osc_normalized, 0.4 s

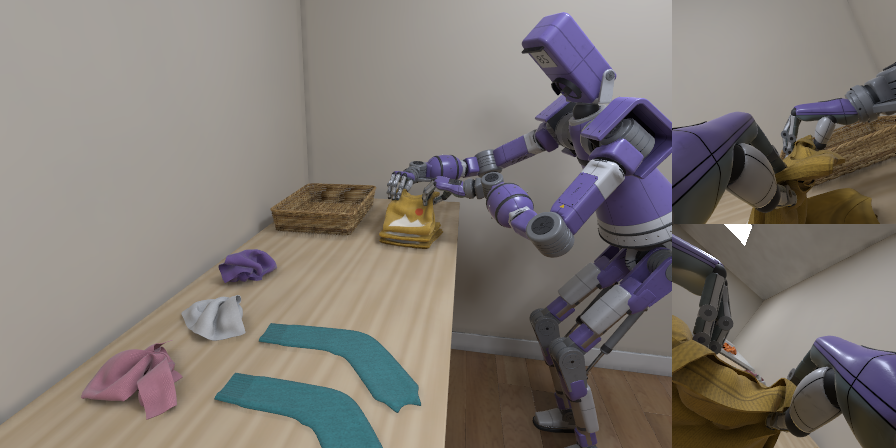R 645 -112 938, 35 65 -67, 31 59 74, 4, tips 18 31 126, 21 51 126, 5 50 126, -12 47 122. L 542 -80 937, 59 -38 -71, -75 7 -66, 3, tips 12 -33 126, 17 -51 125, 3 -51 127, -13 -48 122. Base. Camera 735 1419 1333, 8 -95 -30, -100 -7 -3

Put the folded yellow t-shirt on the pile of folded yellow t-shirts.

[-0.021, -0.067, -0.136, 0.056, -0.022, 0.000, 1.00, 0.000, 0.000, 0.000, 0.000, 0.000, 0.000, 0.000, 0.000, 0.000, 0.000, 0.000, 0.000, -0.021, -0.067, -0.134, 0.043, -0.043, -0.002, 1.00, 0.000, 0.000, 0.000, 0.000, 0.000, 0.000, 0.000, 0.000, 0.000, 0.000, 0.000, 0.000, 0.000, 0.000, 0.000]
